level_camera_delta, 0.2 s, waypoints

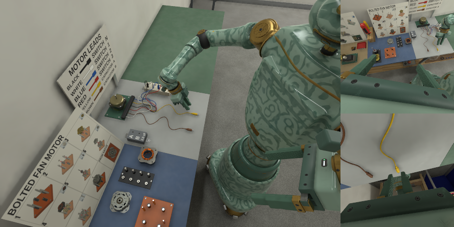R 81 820 642, 51 85 -16, 30 0 95, 21. L 191 403 132, -64 73 22, 54 22 81, 110. Base. Camera 883, -1 81 59, 100 2 0

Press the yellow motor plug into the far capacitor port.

R506513496495501482500 L500500500500500500500 B500500500
